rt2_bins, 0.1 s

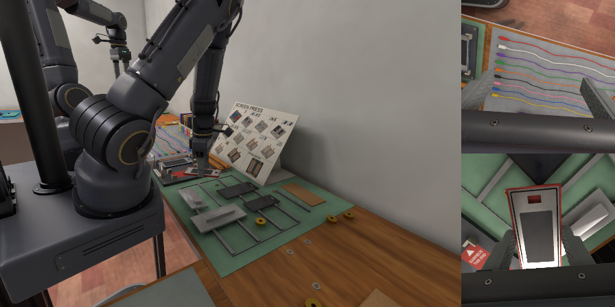R 365 -68 85, 0 0 -100, -77 -64 0, 57. L 321 482 365, 0 0 -100, 0 100 0, 110. Base. Camera -60 -624 408, 66 66 -35, 72 -69 4

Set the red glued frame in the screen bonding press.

0 131 147 129 128 128 154 136 128 128 128 128 128 128 0 128 128 128
